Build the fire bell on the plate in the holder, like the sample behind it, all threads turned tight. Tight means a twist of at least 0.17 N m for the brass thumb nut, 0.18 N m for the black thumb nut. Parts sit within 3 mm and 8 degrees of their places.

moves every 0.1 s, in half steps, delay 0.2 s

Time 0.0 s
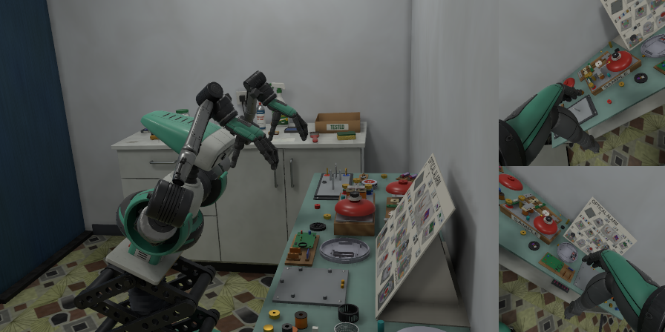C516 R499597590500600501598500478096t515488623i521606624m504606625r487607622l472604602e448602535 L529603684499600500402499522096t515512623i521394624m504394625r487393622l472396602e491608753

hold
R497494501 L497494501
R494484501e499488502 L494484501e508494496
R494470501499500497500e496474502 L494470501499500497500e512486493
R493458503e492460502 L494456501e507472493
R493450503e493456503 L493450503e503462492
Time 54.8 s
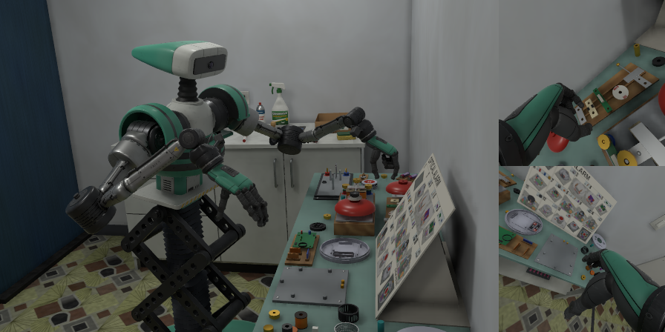C516 R489616538499600499592500460096t515488623i521606624m504606625r487607622l472604602e394611555 L612639658499600501406499533022t515479625i516428625m506456574r490460566l479461559e537617728

L529546464501494498500
L512530486
hold
hold
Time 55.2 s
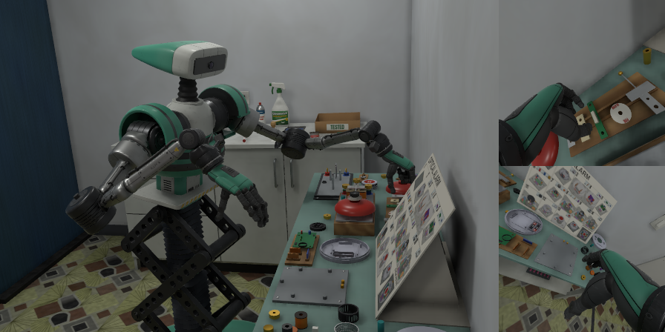C516 R489616538499600499592500460096t515488623i521606624m504606625r487607622l472604602e394611555 L619648650499600502404499528022t515479625i516428625m506456574r490460566l479461559e538617717

hold
L498516496498500499500
L499530494
L498538496498500499500
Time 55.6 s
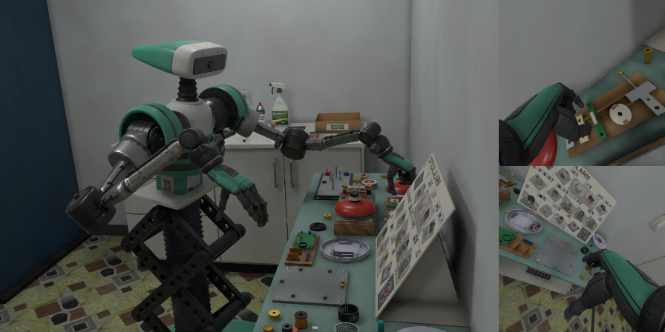C516 R489616538499600499592500460096t515488623i521606624m504606625r487607622l472604602e394611555 L619648650500600501404499528022t515479625i516428625m506456574r490460566l479461559e538617717

L498532499
L498526499
L500518500
hold
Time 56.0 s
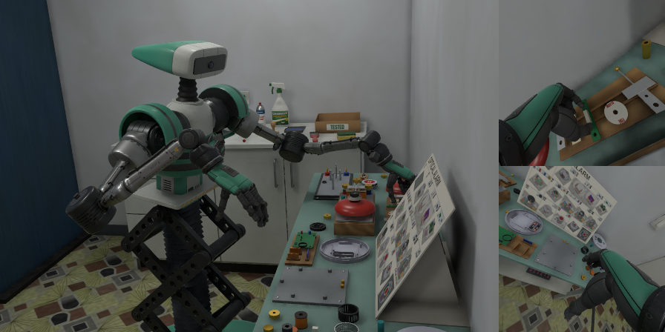C516 R489616538499600499592500460096t515488623i521606624m504606625r487607622l472604602e394611555 L618656649500600500404500528022t515479625i516428625m506456574r490460566l479461559e536620717

hold
Lt500496500i499501501
Lt500491500i499507500
Lt500488500i500512500
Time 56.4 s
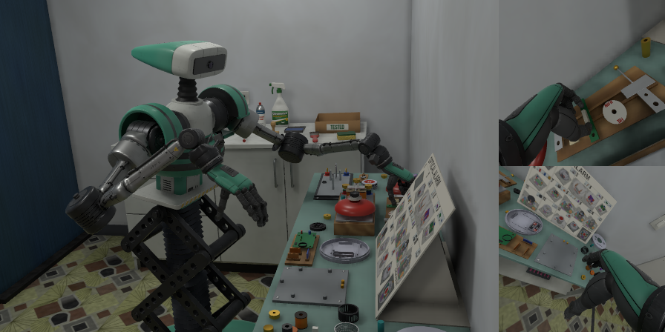C516 R489616538499600499592500460096t515488623i521606624m504606625r487607622l472604602e394611555 L618656649500600500404500528022t515479625i515428625m506456574r490460566l479461559e536620717

Lt500497499i500504499
Lt501494498i501504498m500500498r500500498l500499499
Lt501490497i502508497m500500497r500500497l500500497
Lt501489497m500500497
